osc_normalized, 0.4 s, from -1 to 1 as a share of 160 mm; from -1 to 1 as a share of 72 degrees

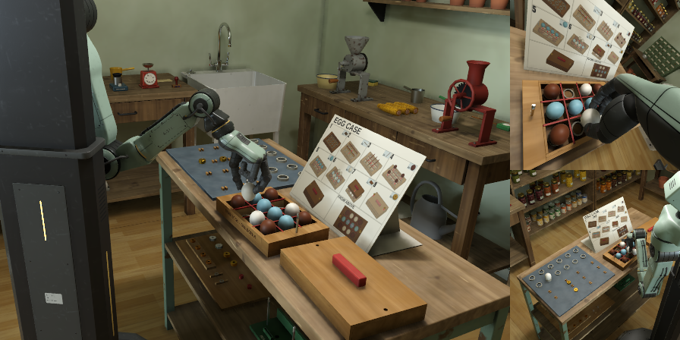R 45 -490 123, 1 0 -100, -18 -98 0, 30, tips 20 32 148, 31 81 150, 7 81 149, -14 51 68. Base. Camera -1223 -587 674, 93 6 -37, 8 -100 4

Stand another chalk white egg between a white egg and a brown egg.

[-0.034, 0.016, -0.132, 0.000, 0.000, 0.000, 0.74, -0.006, 0.001, 0.004, 0.000, 0.000, 0.000, 0.007, 0.003, 0.005, 0.000, 0.000, 0.000, 0.000, 0.000, 0.000]
